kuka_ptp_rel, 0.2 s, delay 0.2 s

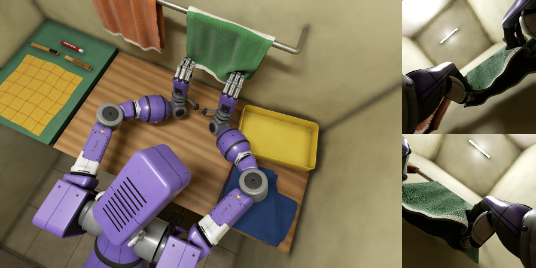R joints 132 31 -115 84 -60 -91 134, 706 -124 315, 91 1 41, -41 0 91, 50, tips 15 14 124, 21 79 125, 4 79 125, -12 80 121. L joints 126 17 -113 69 -65 -96 133, 709 51 292, 87 1 50, 50 1 -87, 0, tips 15 -37 125, 22 -50 126, 5 -51 126, -12 -47 122. Torso joints 257. Base. Camera 219 -159 987, 32 8 -94, 39 -92 5

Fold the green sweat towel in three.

R: PTP_REL {A1 -0.13, A2 0.61, A3 0.04, A4 -0.43, A5 -0.34, A6 0.40, A7 0.84}
R: GRIP(49.8)
L: GRIP(0.2)
L: SET_index({index_x 0.0, index_y 0.7, index_z -1.1})
